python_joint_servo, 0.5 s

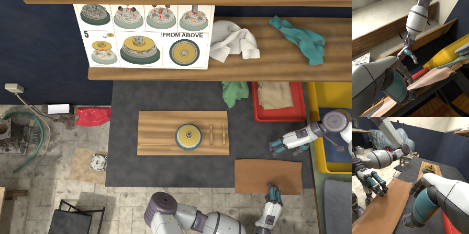R joints 116 34 -108 83 137 -69 -62, 676 -67 112, -34 -6 -94, -19 98 0, 69, tips 21 13 153, 30 103 155, 6 103 154. L joints 66 30 -104 125 -56 -98 93, 509 -51 20, 79 -5 -62, -61 4 -79, 20, tips 21 -36 153, 29 -78 154, 6 -76 154. Torso joints 452. Base. Camera 458 383 1209, 25 5 -97, 19 -98 0
right.servo_j([2.030, 0.595, -1.888, 1.441, 2.387, -1.196, -1.078])
right.gripper.move(0.069)
right.move_thumb(0.021, 0.013, 0.153)
right.move_index(0.030, 0.103, 0.155)
right.move_middle(0.006, 0.103, 0.154)
left.servo_j([1.150, 0.522, -1.808, 2.180, -0.982, -1.716, 1.622])
left.gripper.move(0.020)
left.move_thumb(0.021, -0.036, 0.153)
left.move_index(0.029, -0.078, 0.154)
left.move_middle(0.006, -0.076, 0.154)
torso.move(0.452)
base.move(0.000, 0.000, 0.000)

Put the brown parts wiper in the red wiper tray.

left.servo_j([1.139, 0.522, -1.813, 2.173, -0.995, -1.717, 1.628])
left.gripper.move(0.005)
left.move_thumb(0.022, -0.044, 0.153)
left.move_index(0.029, -0.070, 0.154)
left.move_middle(0.006, -0.067, 0.155)
